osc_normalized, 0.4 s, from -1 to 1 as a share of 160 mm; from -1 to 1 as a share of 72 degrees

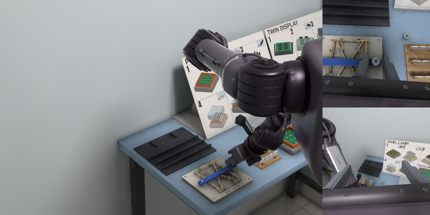R 429 -12 463, 49 79 -37, 85 -53 -2, 110. L 430 190 49, 53 33 -78, 53 -85 0, 31. Base. Camera -803 468 991, 86 -3 -51, -4 -100 0

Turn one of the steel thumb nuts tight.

[0.001, -0.003, 0.000, 0.000, 0.000, 0.000, -1.00, 0.006, 0.003, 0.005, -0.091, 0.065, 0.509, 0.44, 0.000, 0.000, 0.000]
